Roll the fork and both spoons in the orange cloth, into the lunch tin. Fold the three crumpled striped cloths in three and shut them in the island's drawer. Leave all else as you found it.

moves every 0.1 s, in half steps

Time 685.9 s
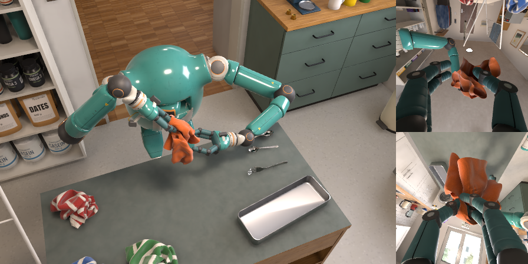C550 R473725444563577496468531590000t500494646i512504647m488502645e384734448 L489764459409474468534500406040t500529645i512472647m488472647e590774536

L467488488
L467488488
L467488486
L467486486
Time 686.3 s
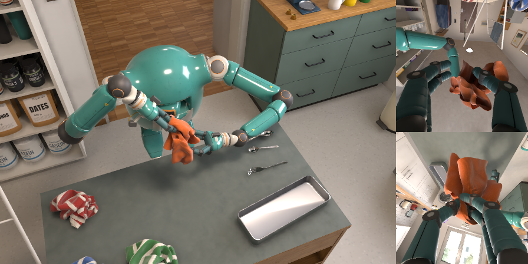C550 R473725444563577496468531590000t500494646i512504647m488502645e384734448 L482761456409473468534500406040t500529645i512472647m488472647e587776529

L469486488
L482492493
hold
L500500500
hold
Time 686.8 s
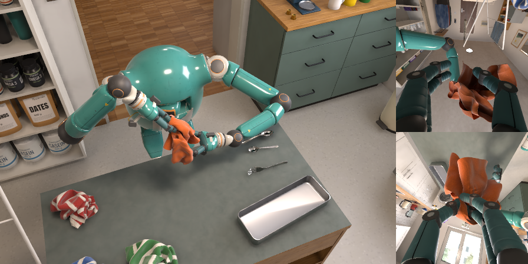C550 R473725444563577496468531590000t500494646i512504647m488502645e384734448 L477759455409474467534500406040t500529645i512472647m488472647e585776525

L500500500
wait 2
Lt500497500i500504500m500504500
Lt500495500i500506500m500505500
Lm500505500
Lt500495500i500506500m500505500
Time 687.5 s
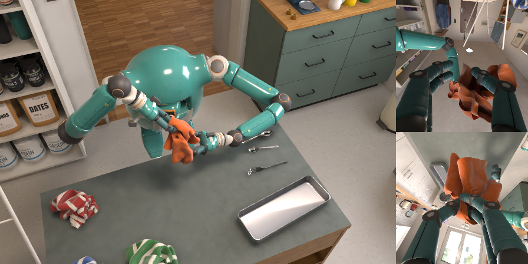C550 R473725444563577496468531590000t500494646i512504647m488502645e384734448 L477759455409474467534500406031t500525645i512477647m488477647e585776525

Lt500495500i500506500m500505500
Lt500495500i500506500m500505500
Lt500495500i500506500m500505500
Lt500495500i500506500m500505500
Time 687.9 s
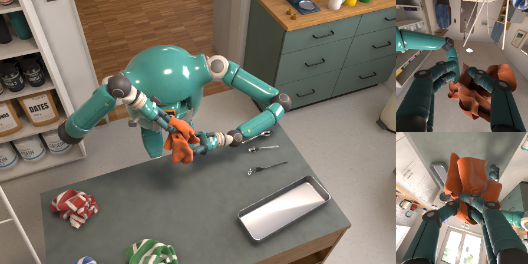C550 R473725444563577496468531590000t500494646i512504647m488502645e384734448 L477759455409474467534500406020t500520645i512483647m488482647e585776526

Lt500495500i500506500m500505500
Lt500495500i500506500m500505500
Lt500495500i500506500m500505500
Lt500495500i500506500m500505500
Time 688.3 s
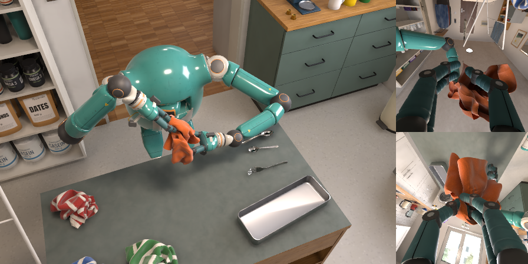C550 R473725444563577496468531590000t500494646i512504647m488502645e384734448 L477759455409474467534500406008t500514645i512490647m488487647e585776526

Lt500495500i500506500m500506500
Lt500495500m500506500
Lt500495500i500506500m500506500
Lt500495500i500505499m500506499
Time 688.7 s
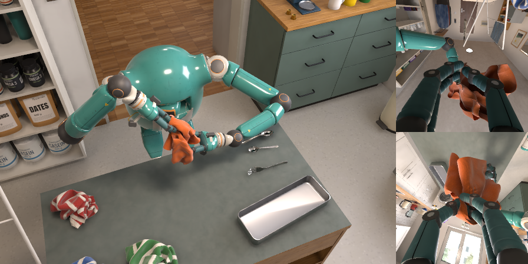C550 R473725444563577496468531590000t500494646i512504647m488502645e384734448 L477759455409474467534500406000t500508646i512495648m488493647e585776526

Lt500495500m500506500
hold
Lt500489494i500511495m500508496
Lt500479488i500519490m500516491
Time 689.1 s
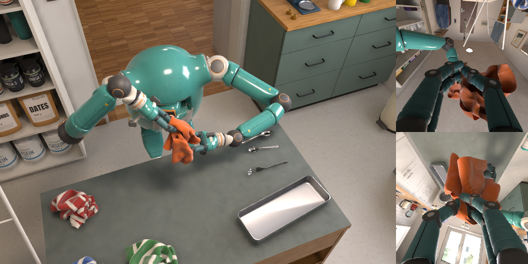C550 R473725444563577496468531590000t500494646i512504647m488502645e384734448 L477759455409474467534500406000t500507646i512495648m488497647e585776526

Lt500472482i500525486m500522487
hold
Lt500475484m500519489
hold
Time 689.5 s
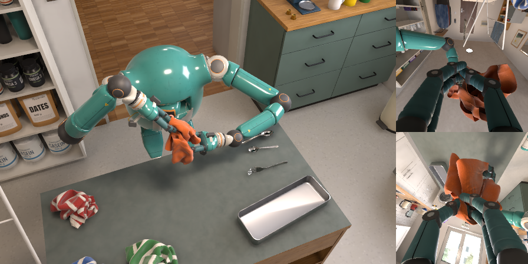C550 R473725444563577496468531590000t500494646i512504647m488502645e384734448 L477759455409474467534500406000t500503644i512500646m488499646e585776525

hold
Li500520489
hold
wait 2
R478516492506498497500 L508496500506502487500
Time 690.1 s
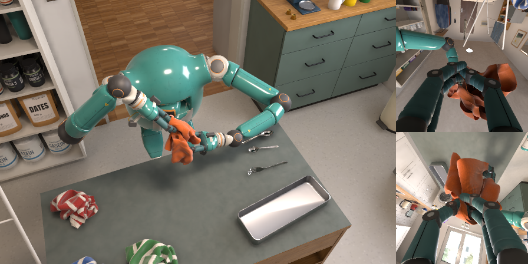C550 R472725444564577496468531590000t500494646i512504647m488502645e384734448 L478760455409475468533501406000t500503644i512500646m488499646e585776526

R456534484511496494500e445536509 L516494501509502474500
R448540482513498493500e438538514 L516490501510500468500
R454540484511498494500e446540515 L517488503510500468500i500520488
R469542488511496494500e458540512 L518486501510500468500t500477485
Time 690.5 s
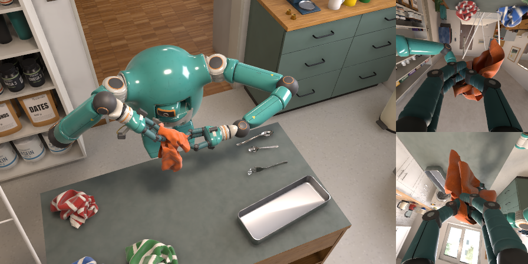C550 R462734441567574504468524592000t500494646i512504647m488502645e372742450 L481758455406499467533500406000t500503644i512500647m488499646e588754528

R480542492513496493500e462534513 L518484499512500469500
R487544496513498491500e468534512 L516482497512500469500
R491544498513498491500 L512478500510500468500
R496544499512498489500 L512476498510502468500
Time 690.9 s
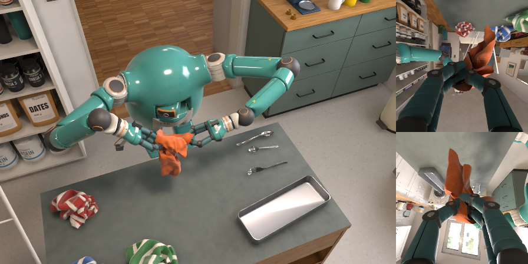C550 R460744440572568513467517593000t500494646i512504647m488502645e365751453 L484754455408524468533500406000t500502644i512500647m488499646e586732531

R496546499512498489500 L513472495510502468500
R496548499512498489500 L511470496512500467500e463412509
R496548499512498489500 L511468496512500469500e459416508
R498550500512498489500 L509466494510500469500e456426504
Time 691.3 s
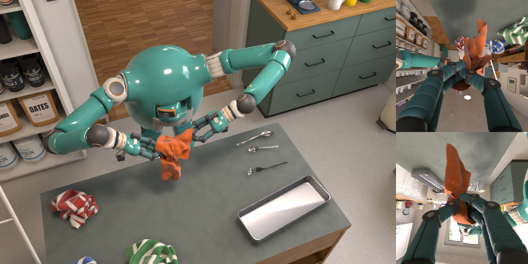C550 R459755440577560521467510594000t500494646i512504647m488502645e358761457 L488748454418549472533501406000t500502644i512500647m488499646e576709533

R498548500510498490500 L507468495508500470500e460444502
R500528500 L506478497506500480500e476468501
R500508500502500498500
hold
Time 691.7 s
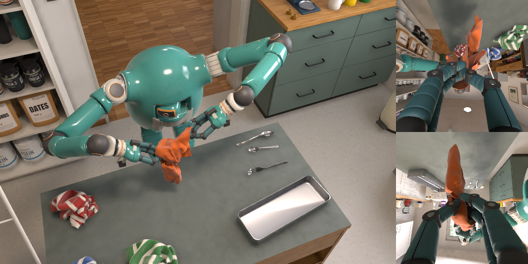C550 R459759440579557523467509594000t500494646i512504647m488502645e357765458 L488745454423557473533500406000t500502644i512500647m488499646e573705533

hold
hold
hold
hold
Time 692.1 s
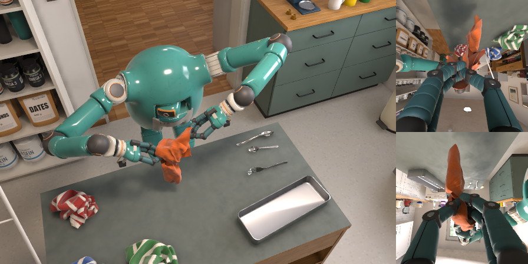C550 R459759440579557523467509594000t500494646i512504647m488502645e357765458 L488745454422557473533500406000t500502644i512500647m488499646e573705533

Ri500473484
Rt500525483i500481489m500486491
Rt500501495i500503497m500507499
Rt500479499i500523500m500525501
Rt500474500i500527500m500528502 L500500500
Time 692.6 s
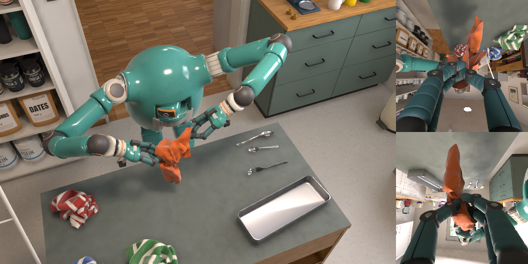C550 R459759440579557523467509594001t500491644i512509645m488508644e357765458 L488745454422557473533500406000t500502644i512500647m488499646e573706533

Rt500475502i500525501m500526502
Rt500489501i500512501m500512501
Ri500503500m500504500
hold
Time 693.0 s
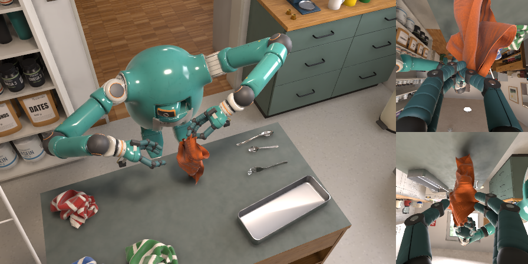C550 R459759440579557523467509594046t500468646i512532647m488531646e357765458 L488745454422557473533500406000t500502644i512500647m488499646e573706533

Ri500499500
hold
hold
hold
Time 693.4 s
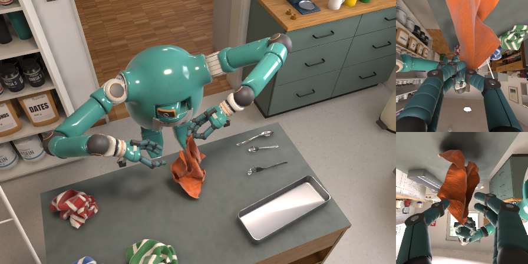C550 R459759440579557523467509594046t500468646i512531647m488531646e357765458 L488745454422557473533500406000t500502644i512500647m488499646e573706533

hold
hold
R469500490507500493500 L504480501497500493500e497492507
R439500479514500487500 L510458500493498487500e496488511
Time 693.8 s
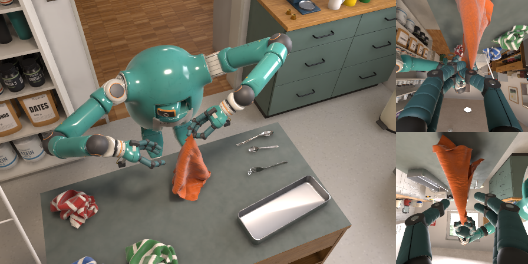C550 R455759438581553525467507594046t500468646i512531647m488531646e353766461 L489742454424559472533498406000t500502644i512500647m488499646e573704534

R430502475517500484500 L508446498493498485500e494486509
R439502479515498485500 L508446498493500487500e493488505
R450508481513498483500 L508446498494500491500e496496501
R456514484509500484500e488542521 L508442498493500493500t500478486e502502498
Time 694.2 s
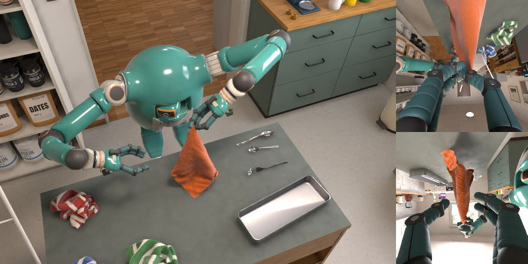C550 R442760434586540530467500594046t500468646i512531647m488531646e348773467 L491730453430564469533491406000t500502644i512499647m488499646e572703535

R461530487507500484500e496558519 L506438497491500496500e501504494
R465542488505500485500e504570520 L504436497491500496500e498504490
R471558489505500485500e510578520 L504434497493500497500e495504487
R478560492505500485500 L504434497493500497500e493502485
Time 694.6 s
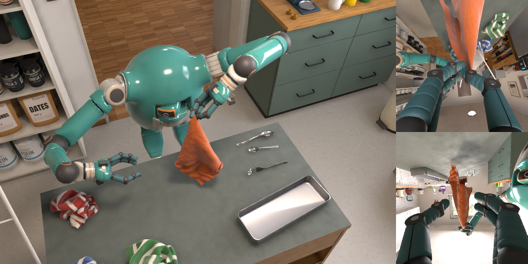C550 R436768432590530532467500594046t500468646i512531647m488531646e349785470 L492718453431564465533485407000t500502644i512499647m488499646e571704533

R487540496 L502460498e496502489
L500486500
hold
hold
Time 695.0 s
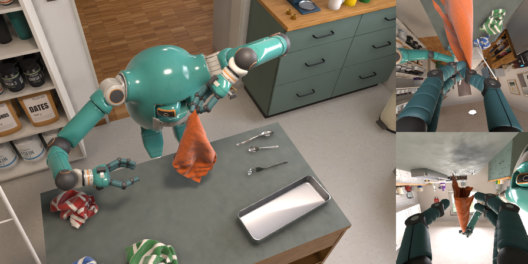C550 R434773431591526532467500594046t500468646i512531647m488531646e349790473 L493712453432564464533483407000t500502644i512499647m488499646e571704531

hold
hold
hold
hold
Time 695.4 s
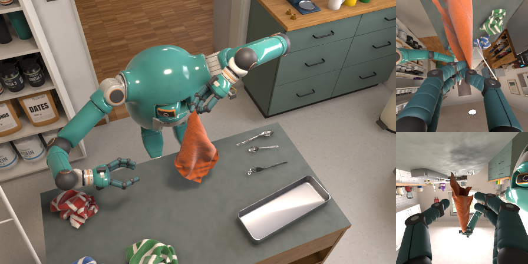C550 R434773431591526532467500594046t500468646i512531647m488531646e349789472 L493712453432564464533483407000t500502644i512499647m488499646e571704531

hold
hold
hold
hold
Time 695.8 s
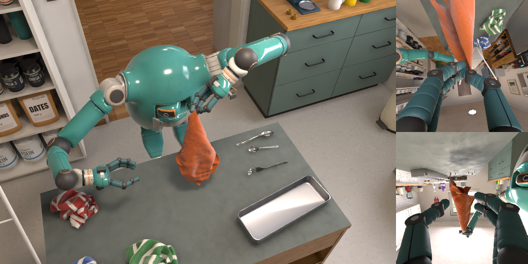C550 R434773431591526532467500594046t500468646i512531647m488531646e349789472 L493712453432564464533483407000t500502644i512499647m488499646e571704531

hold
hold
hold
hold
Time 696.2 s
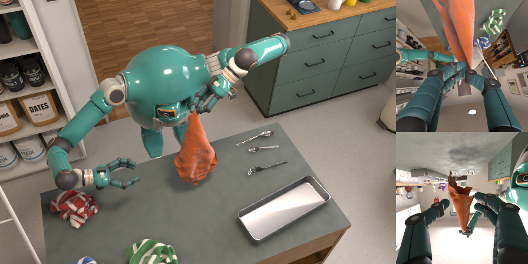C550 R434773431591526532467500594046t500468646i512531647m488531646e349789472 L493712453432564464533483407000t500502644i512499647m488499646e571704531

hold
hold
hold
hold
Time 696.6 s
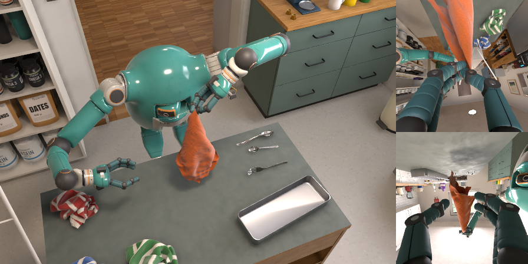C550 R434773431591526532467500594046t500468646i512531647m488531646e349789472 L493712453432564464533483407000t500502644i512499647m488499646e571704531

hold
hold
hold
hold
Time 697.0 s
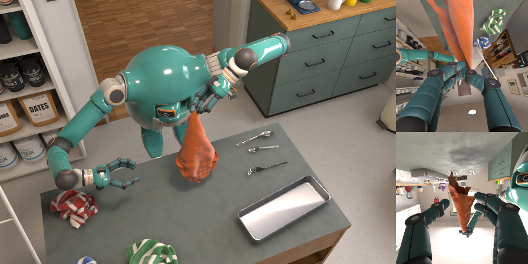C550 R434773431591526532467500594046t500468646i512531647m488531646e349789472 L493712453432564464533483407000t500502644i512499647m488499646e571704531

hold
hold
hold
hold
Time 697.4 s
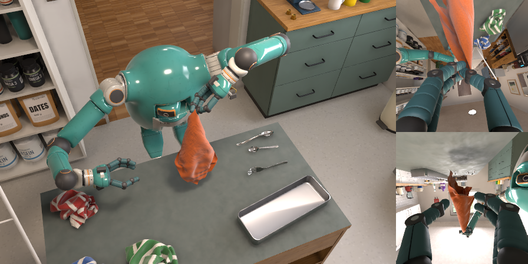C550 R434773431591526532467500594046t500468646i512531647m488531646e349789472 L493712453432564464533483407000t500502644i512499647m488499646e571704531

hold
hold
hold
hold
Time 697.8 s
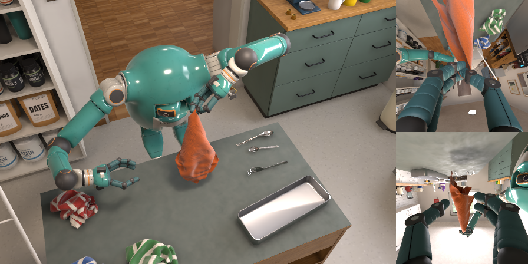C550 R434773431591526532467500594046t500468646i512531647m488531646e349789472 L493712453432564464533483407000t500502644i512499647m488499646e571704531

hold
hold
hold
hold
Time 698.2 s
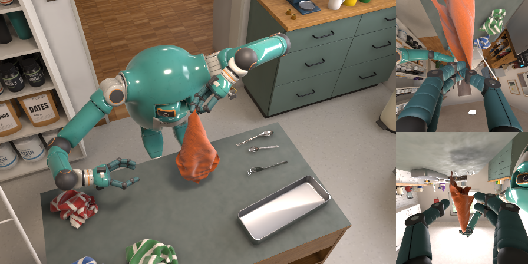C550 R434773431591526532467500594046t500468646i512531647m488531646e349789472 L493712453432564464533483407000t500502644i512499647m488499646e571704531

hold
hold
hold
hold
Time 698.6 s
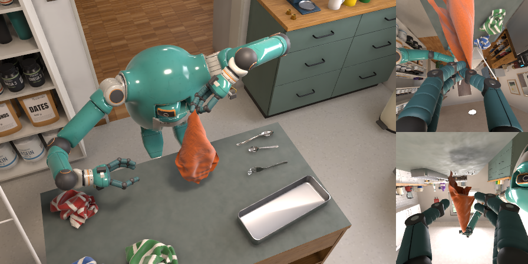C550 R434773431591526532467500594046t500468646i512531647m488531646e349789472 L493712453432564464533483407000t500502644i512499647m488499646e571704531

hold
hold
hold
hold
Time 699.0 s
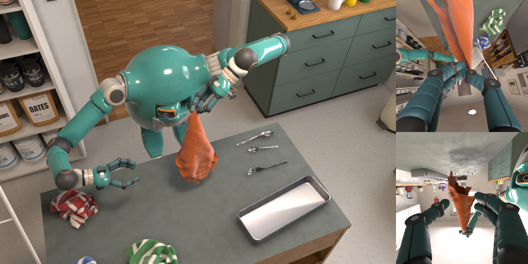C550 R434773431591526532467500594046t500468646i512531647m488531646e349789472 L493712453432564464533483407000t500502644i512499647m488499646e571704531

hold
hold
hold
hold
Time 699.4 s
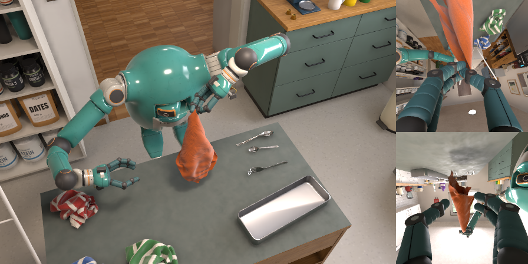C550 R434773431591526532467500594046t500468646i512531647m488531646e349789472 L493712453432564464533483407000t500502644i512499647m488499646e571704531

hold
hold
hold
hold
